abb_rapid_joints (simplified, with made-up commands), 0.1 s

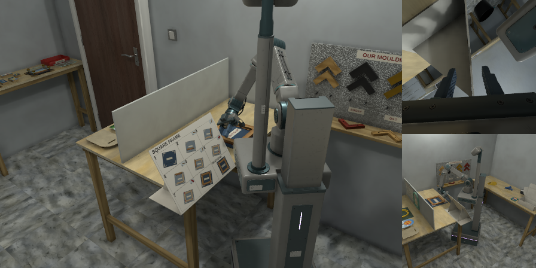R joints 1 56 30 117 28 63 62, 265 263 146, -84 40 -38, -55 -67 50, 44. Torso joints 599. Base. Camera -1151 388 972, 87 -1 -50, -4 -100 -4
MoveAbsJ [1.5,55.7,30.2,117.5,27.6,62.5,61.8], v10, fine, tool0;
g_MoveTo 44.4;
Set_torso [598.8];
Set_base [0.0,0.0,0.0];

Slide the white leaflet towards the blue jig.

MoveAbsJ [0.1,56.7,31.0,120.0,29.1,58.4,60.9], v200, fine, tool0;
